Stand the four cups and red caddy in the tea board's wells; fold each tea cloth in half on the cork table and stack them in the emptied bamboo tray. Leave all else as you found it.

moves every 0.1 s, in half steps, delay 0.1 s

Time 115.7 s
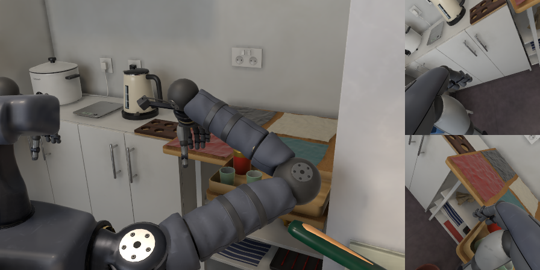C522 R488606487500600500516500599096t515488623i521606624m504606625r487607622l472604602e544592421 L384606504500600500484500401096t515512623i521394624m504394625r487393622l472396602e306589465

hold
B502500501
B509500503
B518500505
B528500508
B536500511
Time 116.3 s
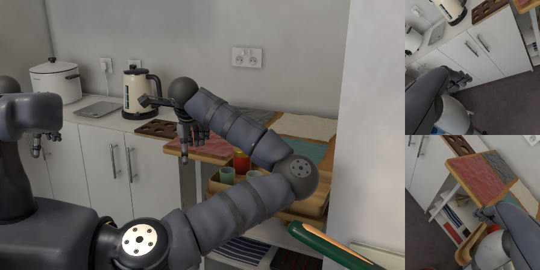C522 R488606494500600500514500599096t515488623i521606624m504606625r487607622l472604602e545592429 L383606511500600500486500401096t515512623i521394624m504394625r487393622l472396602e306589471

B544501513
B550501515
B556501516
B561501517
B566501518
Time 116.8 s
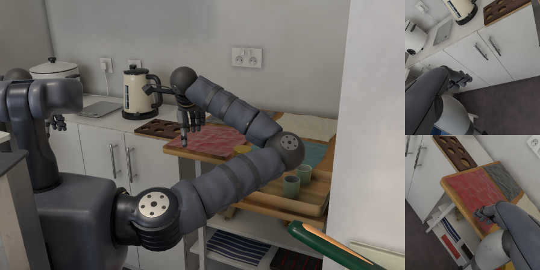C522 R485606523500600500509500600096t515488623i521606624m504606625r487607622l472604602e545592456 L380606534500600500491500400096t515512623i521394624m504394625r487393622l472396602e305589487

B568501519
B569501520
L498500500 B569501521
B569501520
B567501520
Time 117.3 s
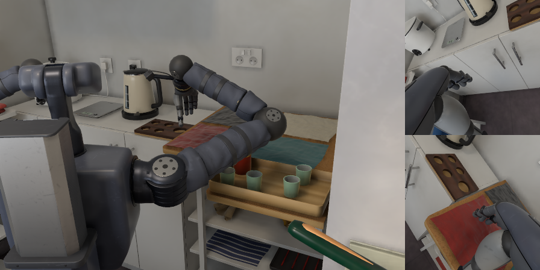C522 R478606569500600500501500600096t515488623i521606624m504606625r487607622l472604602e543592512 L372606571500600500499500400096t515512623i521394624m504394625r487393622l472396602e301589521

B563501519
B558501517
L500498496 B552501515
B546501513
B539501510
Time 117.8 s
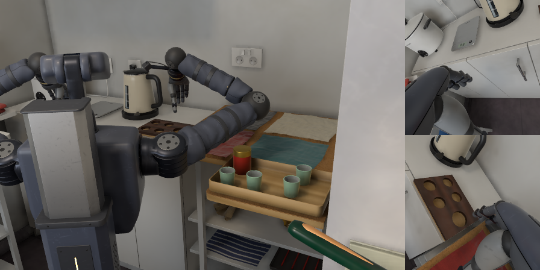C522 R469606604500600500495500600096t515488623i521606624m504606625r487607622l472604602e538592550 L364606599500600500505500400096t515512623i521394624m504394625r487393622l472396602e296589544

B531501508
B522500505
B513500502
hold
hold
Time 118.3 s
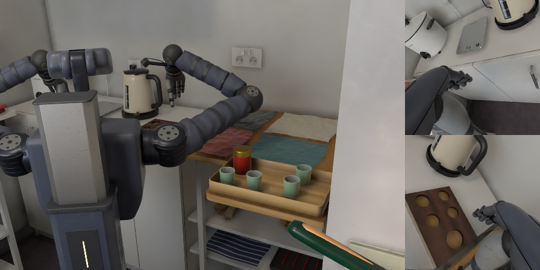C522 R467606615500600500493500600096t515488623i521606624m504606625r487607622l472604602e536592563 L361606609500600500507500400096t515512623i521394624m504394625r487393622l472396602e295589553

hold
R500496500 L500496500
R500490502e500490500 L500490502e500490500
R500480500e500478500 L500480500e500480500
R500470498e500470500 L500470498e498470500
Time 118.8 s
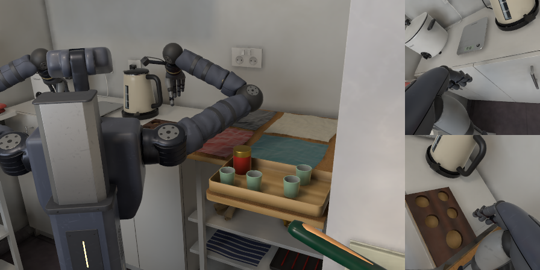C522 R467604615500600500493500600096t515488623i521606624m504606625r487607622l472604602e536590563 L361603608500600500507500400096t515512623i521394624m504394625r487393622l472396602e295586553

R500464498e500462500 L500464498e500462500
R500456500e500456500 L500456500e500456500
R500448500e498452502 L500448500e502452500
R500446500e498452502 L500446500e502452500
R500450500e498454502 L500452500e502456500
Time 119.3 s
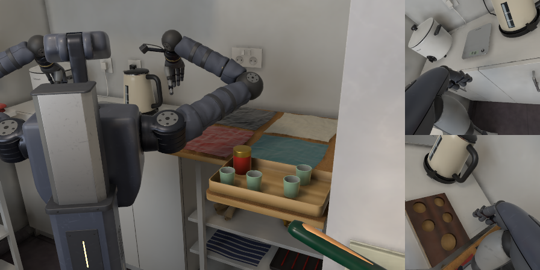C522 R467591615500600500493500600096t515488623i521606624m504606625r487607622l472604602e536578563 L361591608500600500507500400096t515512623i521394624m504394625r487393622l472396602e295574553

R500460500e500460500 L500460500e500460500
R500462500e500462500 L500460500e500460500
R500462500e500462500 L500462500e500462500
R500462500e500462500 L500462500e500462500
R500460500e500460500 L500460500e500462500
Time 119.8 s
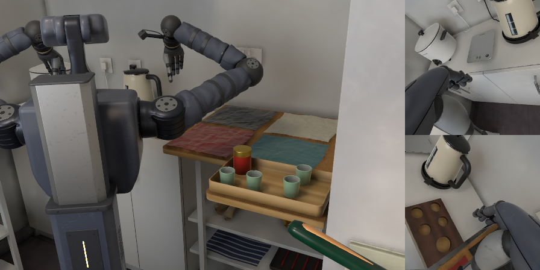C522 R467580615500600500493500600096t515488623i521606624m504606625r487607622l472604602e536567563 L361580608500600500507500400096t515512623i521394624m504394625r487393622l472396602e295564553

R500460500e500460500 L500460500e500460500
R500462498e500462500 L500462498e500460500
R500464498e500462500 L500462498e500462500
R500464500e500462500 L500462500e500462500
R500460500e500460500 L500460500e500460500
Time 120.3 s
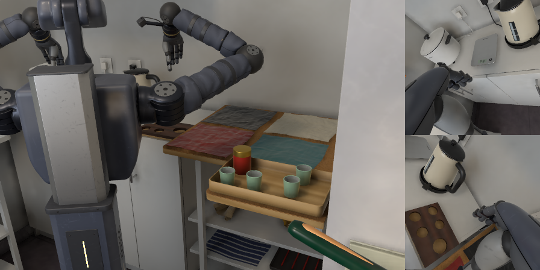C522 R467570615500600500493500600096t515488623i521606624m504606625r487607622l472604602e536557563 L361569608500600500507500400096t515512623i521394624m504394625r487393622l472396602e295553553

R500460500e500460500 L500460500e500460500
R500460500e500460500 L500460500e500460500
R500460500e500460500 L500460500e500460500
R500458500e500460500 L500460500e500460500
R500460500e500460500 L500460500e500460500
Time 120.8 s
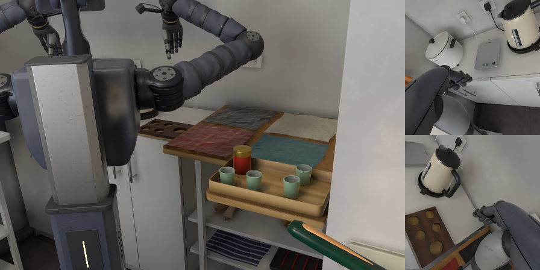C522 R467558615500600500493500600096t515488623i521606624m504606625r487607622l472604602e536546563 L361558608500600500507500400096t515512623i521394624m504394625r487393622l472396602e295542553

R500460500e500460500 L500460500e500460500
R500462500e500460500 L500460500e500460500
R500460500e500460500 L500462498e500460500
R500460500e500460500 L500460498e500460500
R500462498e500460500 L500462500e500462500
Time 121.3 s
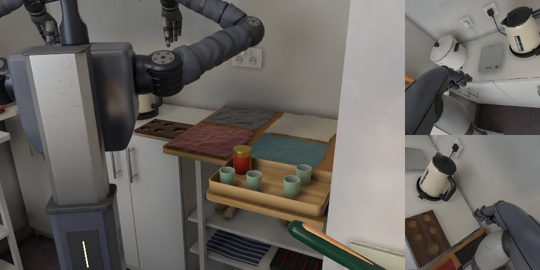C522 R467548615500600500493500600096t515488623i521606624m504606625r487607622l472604602e536535563 L361547608500600500507500400096t515512623i521394624m504394625r487393622l472396602e295531553

R500468498e502464498 L500468500e498464500
R500478500e502472498 L500478500e496472498
R500488500e502484500 L500488500e498484498
hold
hold
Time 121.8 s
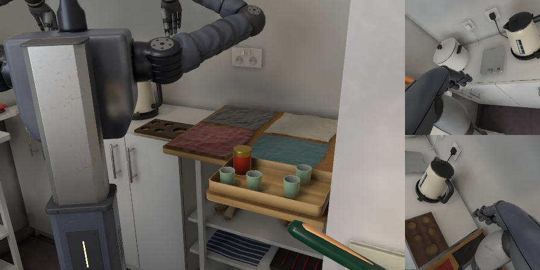C522 R467543615500600500493500600096t515488623i521606624m504606625r487607622l472604602e536529563 L361542608500600500507500400096t515512623i521394624m504394625r487393622l472396602e295525553

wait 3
Lr500501500
Li501500500m501500500r500518501l500505503
Li502500500r501548490l503533506
Li502500500m502500500r502562461l507560489
Lr502543450l507557460
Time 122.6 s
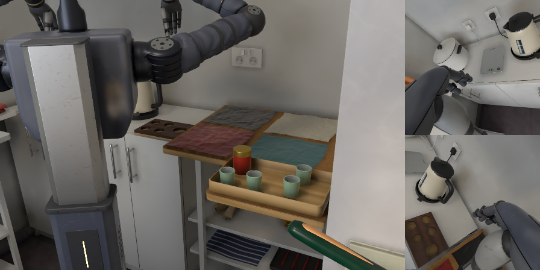C522 R467542615500600500493500600096t515488623i521606624m504606625r487607622l472604602e536529563 L361542608500600500507500400096t515512623i522395624m505394625r488430617l474418609e295525553

Lr501516459l502528455
Lr501502484
Ll500498489
L500500500t500497501i501506501m500503500r500500496
R512502499 L508506498t500489501i501515501m500512500r500500496
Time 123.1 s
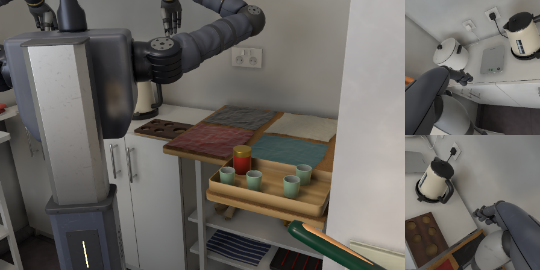C522 R467542615500600500493500600096t515488623i521606624m504606625r487607622l472604602e536529563 L361542608500600500507500400096t515512623i523395624m506394625r490460570l478461561e295525553

R526504495502498500500 L518516497500502500500t500489501m500512500
R547506490504496500500 L534528494500504500500t500489500i500504500m500511500
R567508487506494500500 L547536490500504500500t500496500i500501500m500505500
R583512482508492502500 L559544489500506500500t500496500i499503500l501500499
R591514475508492502500 L567552487500506500500t500486500i499509500m500507499r500499498l501500498
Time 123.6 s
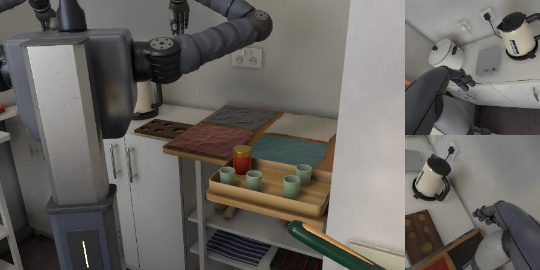C522 R478544613500600504489496599096t515488623i521606624m504606625r487607622l472604602e546536550 L369549607500600500505500400075t515499624i524408626m506408625r490460566l478461560e298526558

R592518467508490500500 L569556487500506500500t500499500i500501500m500501500r500499500l501500500
R590518458510490501500 L569558487500508500500i500497500r500500501
R585518448510490501500 L569558487500508500500l500500501e542508542
R579520440510490503500 L569556487500506500500e546506542
R572522432512492503500 L569556487500506500500e550508543
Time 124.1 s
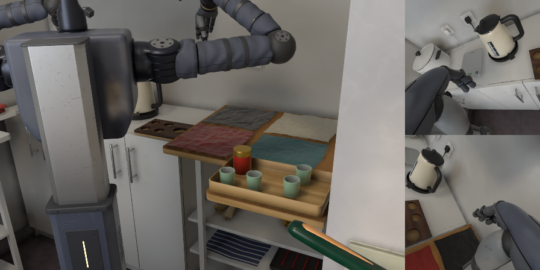C522 R502549603498599513480487597096t515488623i521606624m504606625r487607622l472604602e554547518 L388565604500600500498500400072t515497624i523409626m506410625r490460566l479461560e309528570

R566522425512494503500e489552369 L569556487500506500500
R556522419512494503500e476562375 L567556487500506498500
R548522414514494505500e462568382 L567556487500508498500
R540524412512494505500 L567556487500508500500
R535524410512494503500 L567556489500506500500
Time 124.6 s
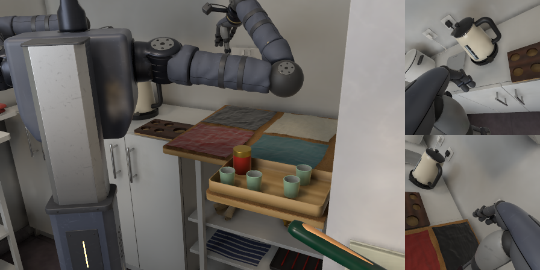C522 R518555582493597525475474593096t515488623i521606624m504606625r487607622l472604602e547564484 L407580601500600500491500400073t515497624i523409626m506410625r490460566l479461560e325533581

R528520415510496503500 L561550491500506500500
R522516427508496502500e445558441 L553542491500506500500
R515512445506498502500e458546466 L538532494
R510510462502498502500 L526524495500502498500
R505506482500498500500 L512512499
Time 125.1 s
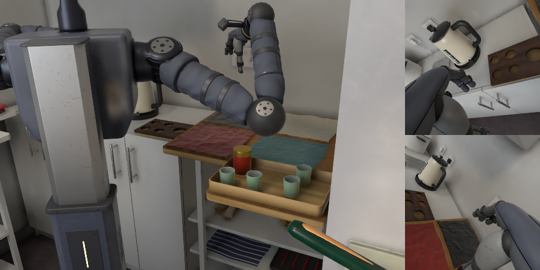C522 R525560563490594533473466590096t515488623i521606624m504606625r487607622l472604602e533578469 L421592598500600499487499401073t515497624i523409626m506410625r490460566l479461560e338539586

hold
hold
hold
hold
hold
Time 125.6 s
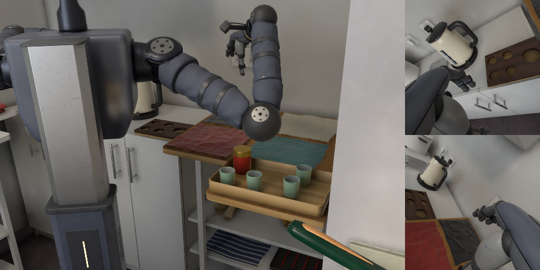C522 R525560561490594533472466590096t515488623i521606624m504606625r487607622l472604602e533578469 L422593598500600499487499401073t515497624i523409626m506410625r490460566l479461560e338539587

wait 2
B501500498
B501500493
B500500486
L502500500 B500500478
R500498496 B500500471
